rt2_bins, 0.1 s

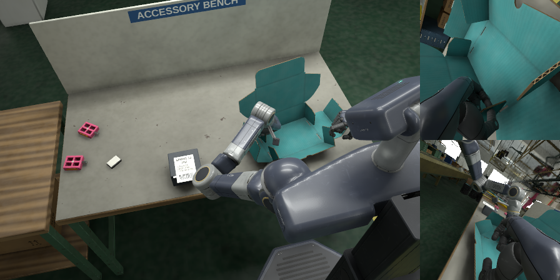R 363 -127 126, -6 47 -88, 9 88 46, 22, tips 16 21 106, 16 73 108, 6 44 74, -10 40 66, -21 39 59. L 513 107 45, 29 34 -90, -26 93 27, 0, tips 19 -37 106, 19 -51 108, 6 -46 62, -10 -43 56, -22 -42 51. Base. Camera -312 444 1172, 60 -8 -79, -22 -97 -6

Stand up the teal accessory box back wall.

0 128 128 128 128 128 128 196 128 128 128 128 128 128 128 128 128 128 128 128 128 128 128 126 129 126 128 128 130 255 128 128 128 128 128 128 128 128 128 128 128 128 128 128 128 128 128 128
